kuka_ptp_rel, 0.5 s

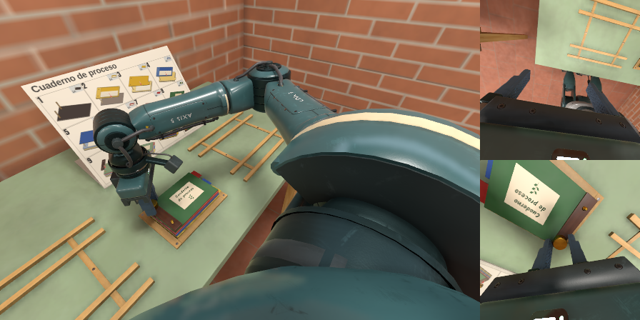R joints 83 46 -90 111 -96 87 17, 420 -176 54, -1 0 -100, -74 67 1, 32. L joints -9 121 41 120 -48 98 -134, 304 284 322, 0 0 -100, 0 -100 0, 110. Torso joints 353. Base. Head -54 43. Camera 78 -67 466, 43 -59 -68, -81 -59 0

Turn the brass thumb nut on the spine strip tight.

R: PTP_REL {A1 1.51, A2 0.21, A3 -1.70, A4 0.25, A5 0.66, A6 -1.17, A7 -64.11}
L: PTP_REL {A1 -0.01, A2 0.01, A3 0.00, A4 0.06, A5 -0.01, A6 -0.04, A7 0.05}
